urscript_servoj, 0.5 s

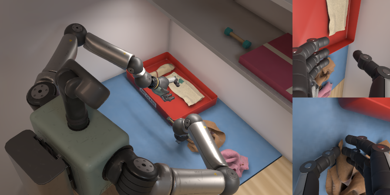R joints 59 33 -76 103 -62 -43 138, 574 -60 26, 46 21 -87, 89 -2 46, 0, tips 0 -11 145, 23 17 146, 0 7 146, -23 16 146. L joints 101 37 -114 111 -40 -38 -42, 658 95 173, 72 -19 -67, 64 -17 75, 44, tips 0 32 145, 23 -30 147, 0 -30 147, -23 -31 146. Torso joints 731. Base. Camera -284 -606 1349, 50 47 -73, 69 -73 1
servoj([1.0318, 0.5830, -1.3315, 1.8025, -1.0739, -0.7533, 2.4002]) # right
rq_move(254) # right
set_thumb([0.000, -0.011, 0.145]) # right
set_index([0.023, 0.017, 0.146]) # right
set_middle([0.000, 0.007, 0.146]) # right
set_ring([-0.023, 0.016, 0.146]) # right
servoj([1.7654, 0.6390, -1.9981, 1.9428, -0.7022, -0.6582, -0.7257]) # left
rq_move(165) # left
set_thumb([0.000, 0.032, 0.145]) # left
set_index([0.023, -0.030, 0.147]) # left
set_middle([0.000, -0.030, 0.147]) # left
set_ring([-0.023, -0.031, 0.146]) # left
set_torso([0.731])
set_base([0.000, 0.000, 0.0000])

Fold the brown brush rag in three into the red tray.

servoj([1.0400, 0.5851, -1.3222, 1.8133, -1.0984, -0.7492, 2.4192]) # right
rq_move(255) # right
set_thumb([0.000, -0.008, 0.144]) # right
set_index([0.023, 0.019, 0.146]) # right
set_middle([0.000, 0.000, 0.142]) # right
set_ring([-0.023, 0.020, 0.146]) # right
rq_move(164) # left
set_thumb([0.000, 0.031, 0.145]) # left
set_ring([-0.023, -0.030, 0.146]) # left
set_base([0.000, 0.000, 0.0001])
